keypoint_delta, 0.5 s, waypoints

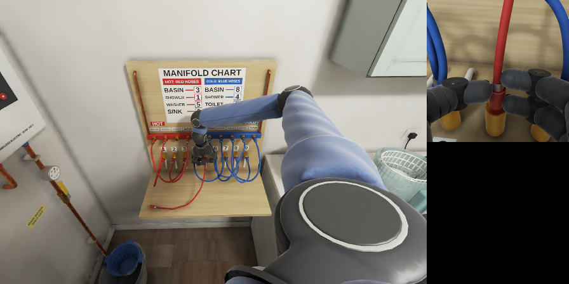R -52 819 883, 7 95 30, -100 8 -1, 9, tips 0 -17 159, 15 12 160, -15 16 161. Base. Head -48 37. Camera 977, 0 60 80, 100 0 0

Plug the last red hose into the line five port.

R500500504491501502508499502t500515491i500488494m500486493 B500500500
